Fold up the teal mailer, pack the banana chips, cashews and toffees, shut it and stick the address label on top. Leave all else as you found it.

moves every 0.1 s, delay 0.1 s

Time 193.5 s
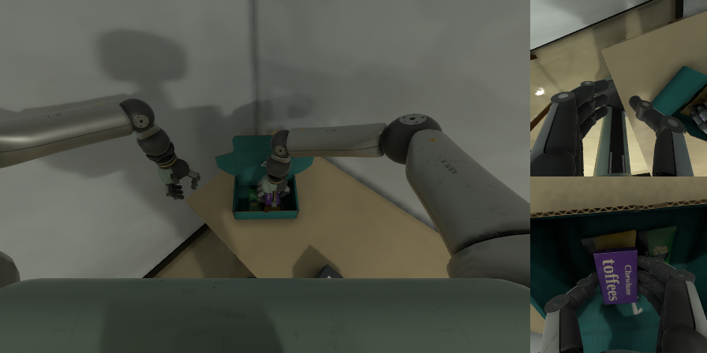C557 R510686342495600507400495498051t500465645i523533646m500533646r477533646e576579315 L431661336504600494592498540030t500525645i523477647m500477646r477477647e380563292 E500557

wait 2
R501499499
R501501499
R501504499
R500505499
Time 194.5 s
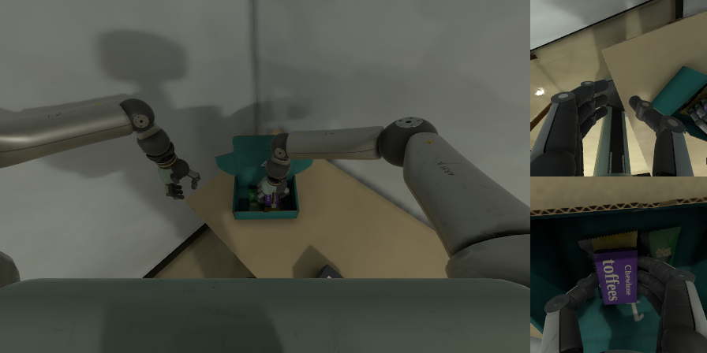C557 R510689342495600507400495498051t500465645i523533646m500533646r477533646e575581314 L432661336504600494592498540030t500525645i523477647m500477646r477477647e380563292 E500557

R501499499
hold
hold
hold
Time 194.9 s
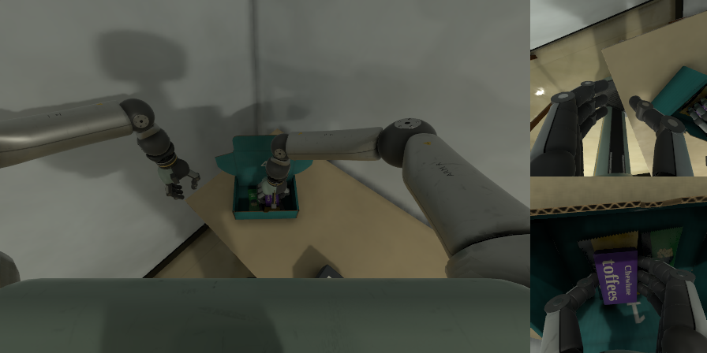C557 R510690342495600507400495498051t500464645i523532646m500533646r477533646e575581314 L432661336504600494592498540030t500525645i523477647m500477646r477477647e380563292 E500557

hold
hold
R502498499t500508499i500496499r500496499
Rt500503500i500498500m500498500r500498500
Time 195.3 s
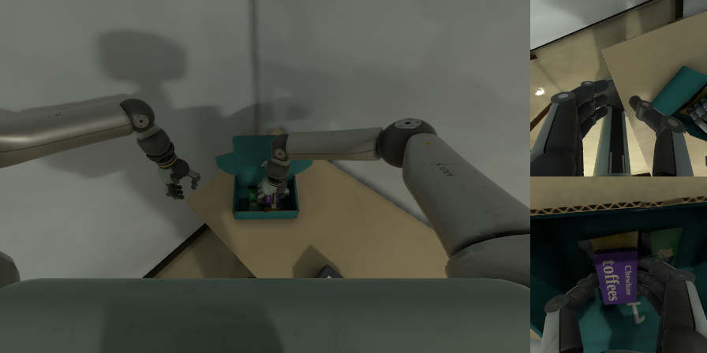C557 R510689342495600507400495498051t500464645i523532646m500533646r477533646e575581314 L432661336504600494592498540030t500525645i523477647m500477646r477477647e380563292 E500557

R501498499t500499500i500501500m500501500r500501500
R500498499
Ri500501500m500501500r500501500
R501498499t500499500i500501500m500501500r500501500
R501498499t500498500i500502500m500503500r500503500
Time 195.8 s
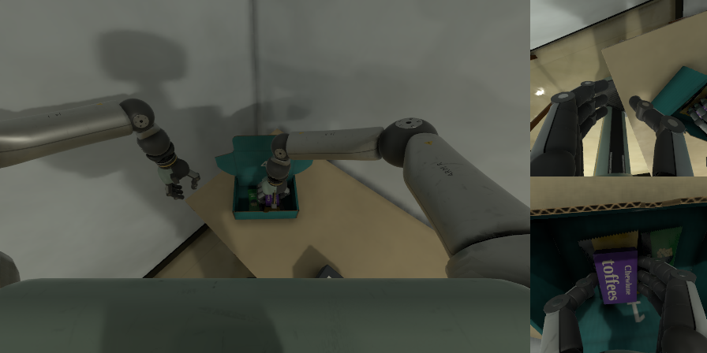C557 R510689342495600507400495498054t500463645i523534646m500534646r477534646e575580314 L431661336504600494592498540030t500525645i523477647m500477646r477477647e380563292 E500557

Rt500494500i500506500m500506500r500506500
Rt500494500i500507500m500507500r500507500
Rt500496500
hold
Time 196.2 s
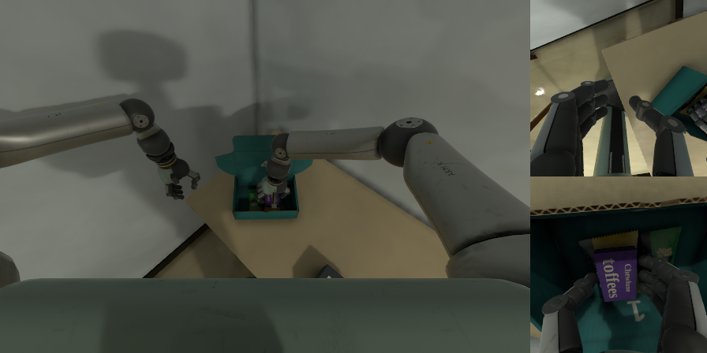C557 R510689342495600507400495498064t500458645i523539646m500540647r477540646e575580314 L431661336504600494592498540030t500525645i523477647m500477646r477477647e380563292 E500557

hold
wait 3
R502477497 L513487500500486501500t500503500i500497500m500497500r500497500e507488509
R504455495 L524475500500472502500e511478514
R506447495500499500500 L529469501501467502500e513474516
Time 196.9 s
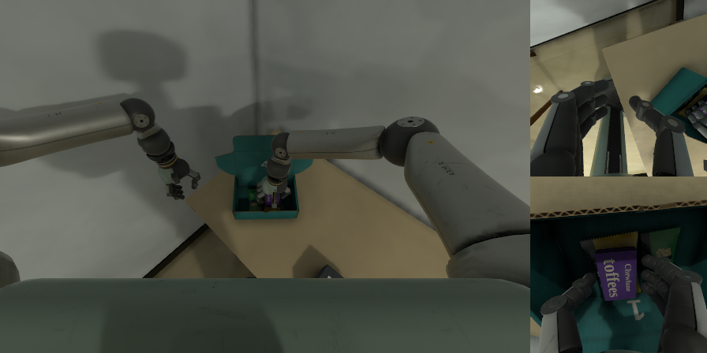C557 R511682341495600507400495498066t500457645i523541646m500541646r477541646e579575315 L435658336505600495585499553032t500526645i523476647m500476646r477476647e382558294 E500557

R509449494500495499500t500502500i500498500m500498500r500498500e506484503 L530470500501466502500e517472516
R516456493499485498500t500505500i500495500m500495500r500495500e516471501 L529470501500466502500e520468517
R524466491498475498500t500509500i500491500m500491500r500491500 L527472501499466502500e524469517
R528471492498469497500t500511500i500489500m500489500r500489500 L528472504499466502500e526468516
